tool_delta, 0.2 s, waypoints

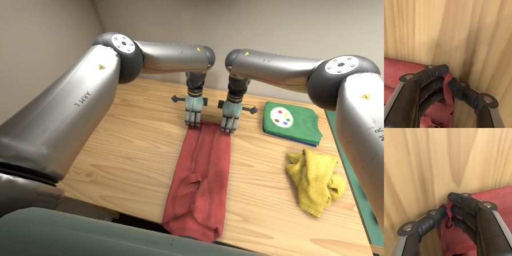R 156 583 454, -6 98 -19, -21 -20 -96, 3, tips 0 -9 142, 23 9 145, 0 12 146, -23 10 144. L 7 583 488, -3 98 -19, 18 19 96, 3, tips 0 9 142, 23 -8 145, 0 -12 146, -23 -10 145. Base. Head 10 52. Camera 600, 0 79 61, 100 0 0

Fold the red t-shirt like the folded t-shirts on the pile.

R496501503500500499497t500506498i500497499m500495499r500497500 L495496507501500502497t500493497i500502500m500506499r500503500 B500500500
